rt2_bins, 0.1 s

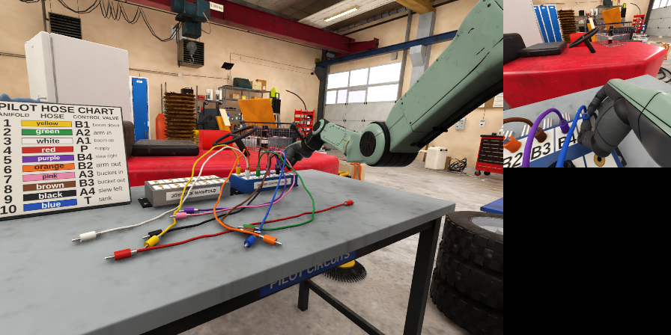R 811 -359 909, 44 43 -79, 70 -72 0, 2, tips 23 40 129, 24 69 131, 8 54 75, -14 52 67. Camera 133 435 1100, 71 -68 -18, -69 -73 4

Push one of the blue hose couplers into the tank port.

0 128 128 128 128 128 128 255 127 121 132 126 135 133 128 128 128 128 128 128
